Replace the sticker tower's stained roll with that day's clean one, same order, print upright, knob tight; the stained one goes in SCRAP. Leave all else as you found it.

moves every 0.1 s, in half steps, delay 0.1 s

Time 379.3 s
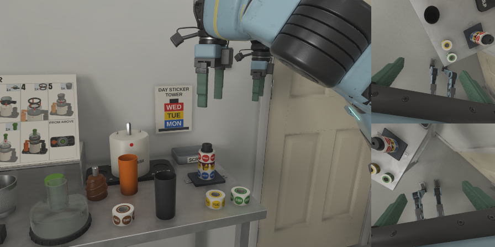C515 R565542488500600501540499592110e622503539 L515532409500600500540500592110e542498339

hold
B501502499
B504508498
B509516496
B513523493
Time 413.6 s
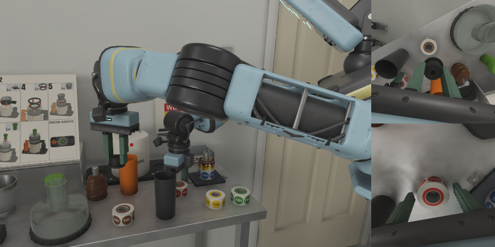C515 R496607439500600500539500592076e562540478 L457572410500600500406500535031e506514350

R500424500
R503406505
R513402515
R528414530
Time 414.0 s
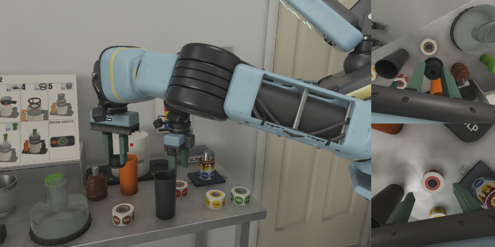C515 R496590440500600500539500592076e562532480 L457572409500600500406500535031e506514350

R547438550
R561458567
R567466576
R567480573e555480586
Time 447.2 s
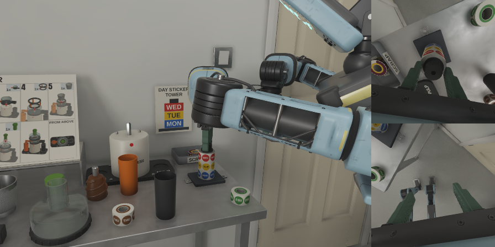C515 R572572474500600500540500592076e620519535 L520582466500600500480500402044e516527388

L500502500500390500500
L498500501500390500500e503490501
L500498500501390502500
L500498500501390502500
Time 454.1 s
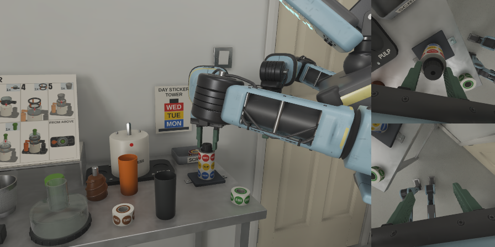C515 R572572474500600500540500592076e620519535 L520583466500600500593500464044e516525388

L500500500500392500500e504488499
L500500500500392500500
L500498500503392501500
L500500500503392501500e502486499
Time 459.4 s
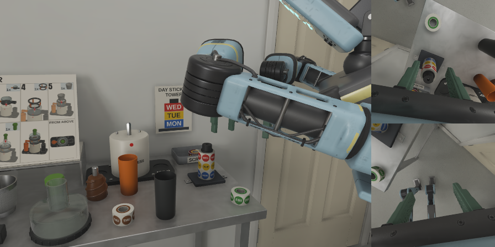C515 R572572474500600500540500592076e620519535 L530562446499600501412500453052e511517373

L509498484499490498500
hold
hold
hold
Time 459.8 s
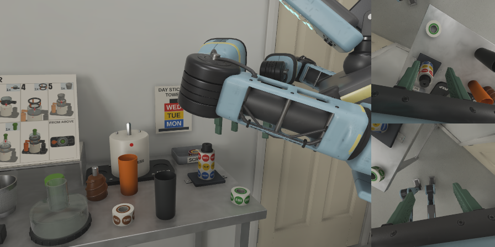C515 R572572474500600500540500592076e620519535 L532561443500600500415500448052e510516370

hold
hold
hold
hold
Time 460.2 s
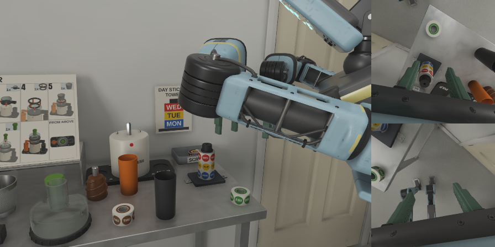C515 R572572474500600500540500592076e620519535 L532561443500600500415500448052e510516370

hold
hold
hold
hold
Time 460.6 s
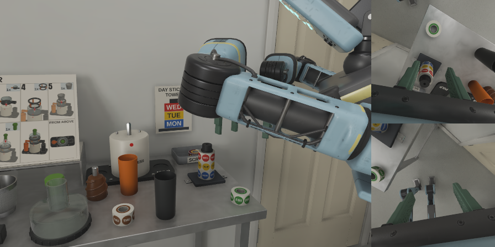C515 R572572474500600500540500592076e620519535 L532561443500600500415500448052e510516370

done
